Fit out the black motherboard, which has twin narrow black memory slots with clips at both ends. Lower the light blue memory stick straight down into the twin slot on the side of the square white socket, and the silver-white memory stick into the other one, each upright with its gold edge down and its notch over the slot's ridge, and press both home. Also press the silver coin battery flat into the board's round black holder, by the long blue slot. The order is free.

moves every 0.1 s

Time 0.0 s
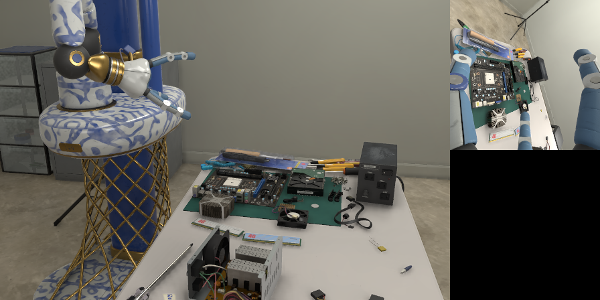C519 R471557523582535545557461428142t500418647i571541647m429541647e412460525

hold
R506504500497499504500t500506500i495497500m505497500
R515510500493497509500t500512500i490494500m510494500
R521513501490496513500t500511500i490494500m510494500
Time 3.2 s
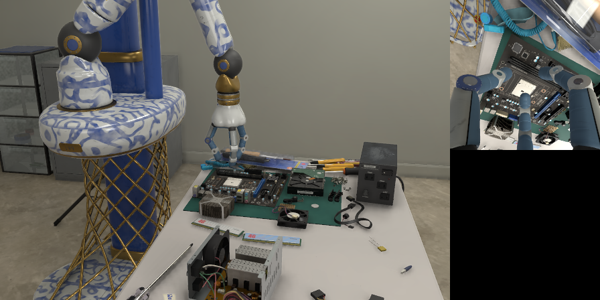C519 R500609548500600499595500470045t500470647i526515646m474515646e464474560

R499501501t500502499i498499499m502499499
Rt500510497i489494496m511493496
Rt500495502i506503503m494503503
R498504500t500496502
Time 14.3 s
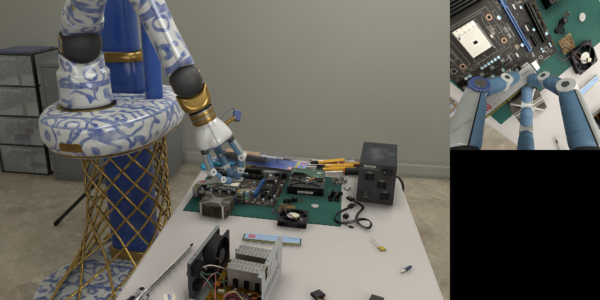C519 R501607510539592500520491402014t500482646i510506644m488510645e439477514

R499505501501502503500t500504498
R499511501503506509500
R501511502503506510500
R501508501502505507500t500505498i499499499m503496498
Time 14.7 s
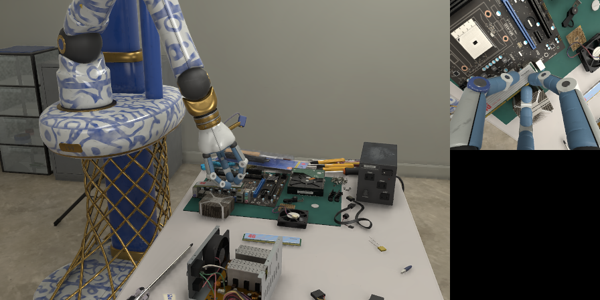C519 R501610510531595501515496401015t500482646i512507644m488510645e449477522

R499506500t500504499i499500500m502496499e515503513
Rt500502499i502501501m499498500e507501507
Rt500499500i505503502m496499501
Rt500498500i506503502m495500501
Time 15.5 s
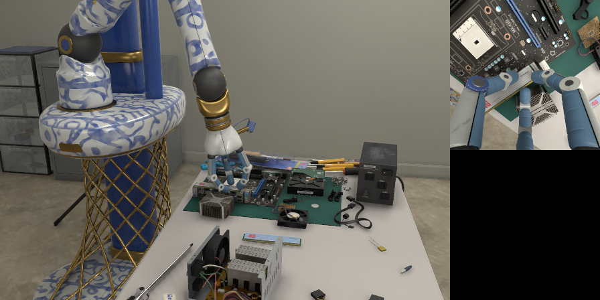C519 R501612510516599505512504401023t500481646i517510646m483510646e463480537

R501499499503500512500t500495500i504503500m493503500
R499500500i504503501m496502500
R497501500i504503501m498502500
R497500501t500499500i502501500m501500500
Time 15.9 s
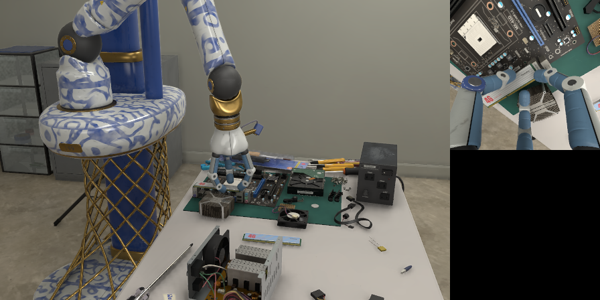C519 R501612510505600508512508401032t500476646i520512646m478512647e467483541

Rm501500500
hold
hold
R499498500
R499495500
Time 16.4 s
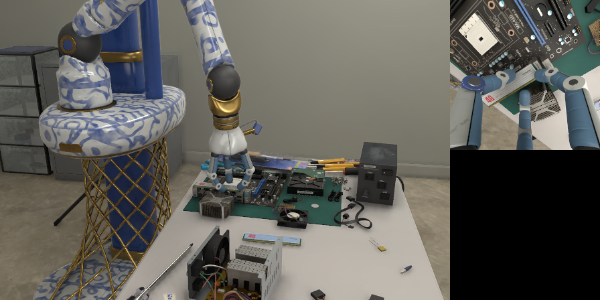C519 R500612510505600508512508401033t500476646i521512646m479512647e467483542

R500492500
R500491500
R500494500e491494490
R499498500500500501500e485494476
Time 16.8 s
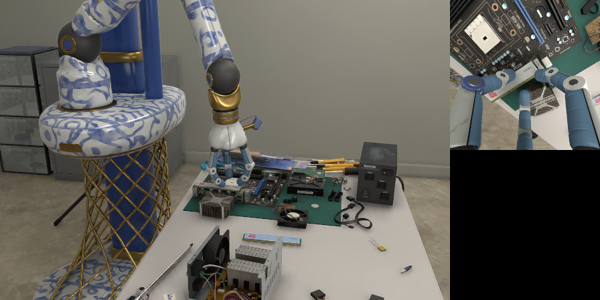C519 R500609511505600508512508401033t500476646i521512646m479512647e464480541

Re482496470
R500499499e482498470
Re482500472
Re482502472
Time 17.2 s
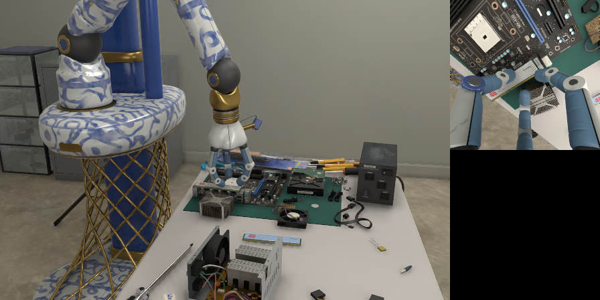C519 R500608510505600508512508401033t500476646i521512646m479512647e457479528

R500500499e482504472
Re482505472
R499500499e481508472
R499500500500500500500e480510471
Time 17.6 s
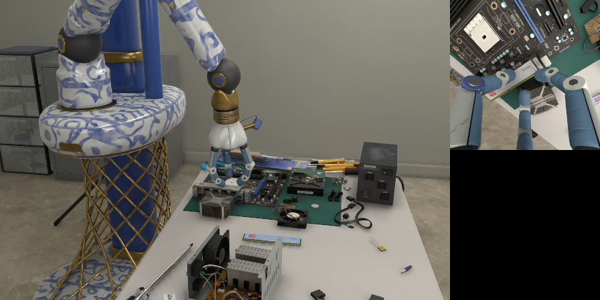C519 R500608510505600508512508401033t500476646i521512646m479512647e449482516

R499500500497502500500t500495500i504502500m496503500e486507481
R497499502491505501500t500490500i509505500m491505500e503495508
R496498505486507502500
R495497506485507503500
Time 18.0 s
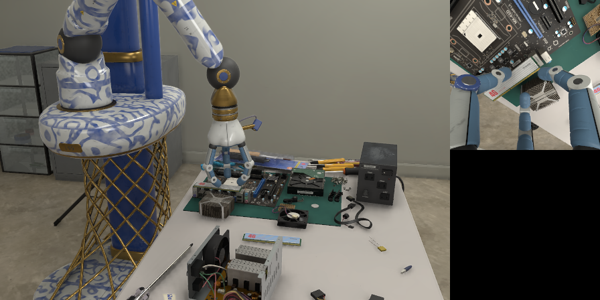C519 R499608511503600497506496400048t500468647i528516646m473516647e449480518

R495498505485508503500
R496498505484508502500m499501500
R496497506484508502500
R496498505484508503500
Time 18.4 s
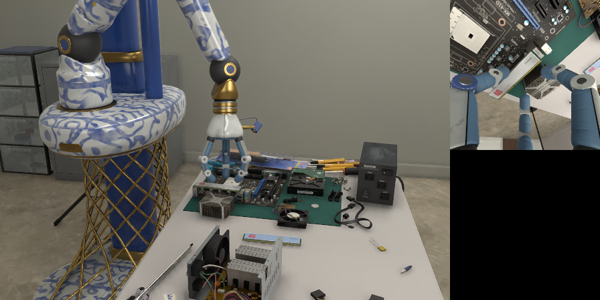C519 R497607513498597475495474403053t500466646i530517646m470517647e459476537

R496498505484508503500
R496498505484507502500
R495498505484507502500
R496499505484508503500
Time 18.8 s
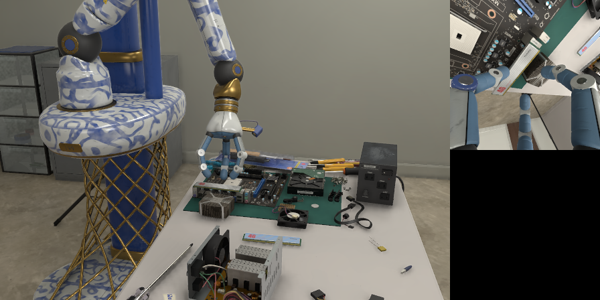C519 R495606514491588454486453413053t500466646i530517646m470517647e467478554

R496499505484508503500
R496499505484508502500
R496499505487507502500
R498499503493503501500
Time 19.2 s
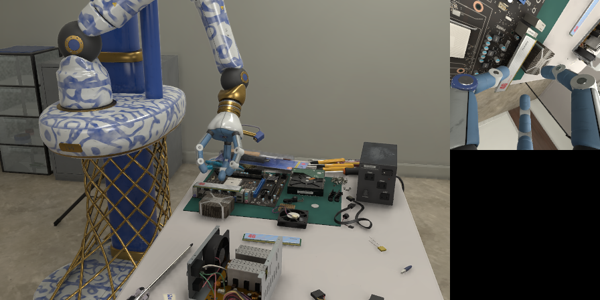C519 R493606516481576437478435428053t500466646i530517646m470517647e472484566

hold
hold
hold
R495507502500501501500
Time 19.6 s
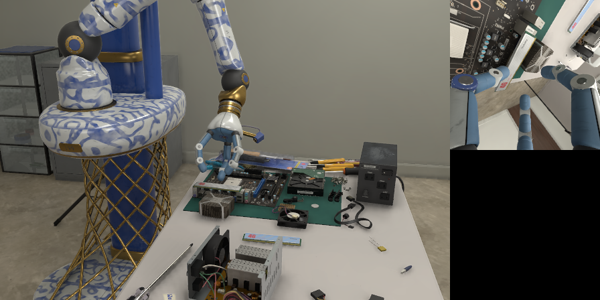C519 R493605516481574436478433429053t500466646i530517646m470517647e473485567

R491514504
R492516502
R495514499
R497510496
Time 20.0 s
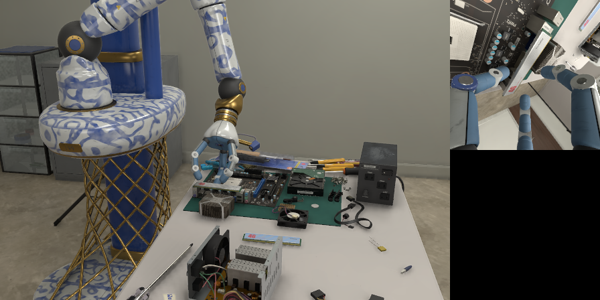C519 R490612516479574436478433429053t500466646i530517646m470517647e476489568

R498505495t500502500i498499500m503499500
R499502492i497498499m503498499
R501501491t500506499i492496498m508495498
R505501494499500500500t500504500i497498500m503498500
